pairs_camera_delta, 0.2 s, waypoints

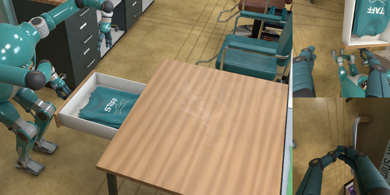R -456 10 1876, 44 78 44, 82 -17 -54, 0, tips 0 -9 145, 12 -3 144, -12 -3 144. L -254 -302 1924, -13 94 33, -31 27 -91, 126, tips 0 75 146, 12 -74 146, -12 -74 147. Base. Camera 1211, 1 -77 -64

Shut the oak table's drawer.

R: position x=+30 y=+7 z=-8 rotation rx=+1.1 ry=-0.9 rz=+2.0 thumb thumb_x=+0 thumb_y=+2 thumb_z=-1 index index_x=+0 index_y=+5 index_z=+2 middle middle_x=+0 middle_y=+6 middle_z=+2 | L: position x=+0 y=+2 z=+1 rotation rx=+0.0 ry=+0.0 rz=+0.1 thumb thumb_x=+0 thumb_y=-1 thumb_z=+0 index index_x=+0 index_y=+1 index_z=+0 middle middle_x=+0 middle_y=+1 middle_z=+0 | base forward=+0 left=+0 turn_left=+0.0
